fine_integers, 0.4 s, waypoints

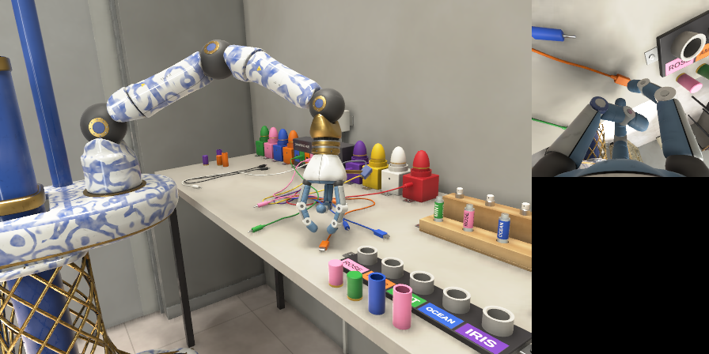R 397 -462 45, -21 -17 -96, -78 -57 27, 30, tips 0 29 103, 18 10 147, -18 10 147. Base. Camera -63 -1060 360, 47 85 -26, 86 -50 -7
39748,-46180,4469,25792,-12994,-1587,3037,0,2861,10274,1789,989,14707,-1768,1037,14691,0,0,0

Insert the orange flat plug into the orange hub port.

40160,-46306,1103,25741,-13111,-1603,3048,0,2850,10281,1792,1004,14716,-1864,1043,14636,7,-6,-2
